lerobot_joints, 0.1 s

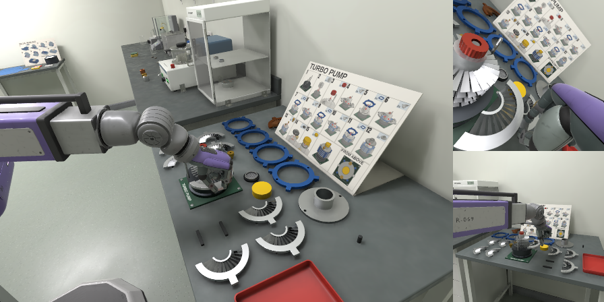R joints 32 86 62 9 -49 -27, 614 -321 98, -2 -11 -99, 98 -21 0, 0, tips 15 35 121, 16 59 122, 7 32 71, -7 28 64, -17 31 56. Torso joints 689. Base. Camera 401 -760 516, 41 73 -54, 83 -54 -11
{"j1.pos": 32.4, "j2.pos": 85.8, "j3.pos": 61.7, "j4.pos": 9.5, "j5.pos": -49.3, "j6.pos": -26.6, "grip.pos": 0, "thumb_x.pos": 14.8, "thumb_y.pos": 35.1, "thumb_z.pos": 121.3, "index_x.pos": 16.2, "index_y.pos": 59.0, "index_z.pos": 121.6, "middle_x.pos": 7.2, "middle_y.pos": 31.8, "middle_z.pos": 70.8, "ring_x.pos": -7.5, "ring_y.pos": 28.3, "ring_z.pos": 64.4, "little_x.pos": -16.6, "little_y.pos": 31.0, "little_z.pos": 56.5, "t1.pos": 688.7, "forward.pos": 0.0, "left.pos": 0.0, "turn_left.pos": 0.0}

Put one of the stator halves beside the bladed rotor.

{"j1.pos": 31.8, "j2.pos": 85.0, "j3.pos": 61.1, "j4.pos": 8.7, "j5.pos": -48.4, "j6.pos": -25.3, "grip.pos": 0, "thumb_x.pos": 22.3, "thumb_y.pos": 75.6, "thumb_z.pos": 95.9, "index_x.pos": 25.3, "index_y.pos": 17.9, "index_z.pos": 97.6, "middle_x.pos": 7.1, "middle_y.pos": 31.7, "middle_z.pos": 70.6, "ring_x.pos": -7.7, "ring_y.pos": 28.3, "ring_z.pos": 63.3, "little_x.pos": -16.0, "little_y.pos": 31.2, "little_z.pos": 56.9, "t1.pos": 688.7, "forward.pos": 0.1, "left.pos": -0.1, "turn_left.pos": 0.0}
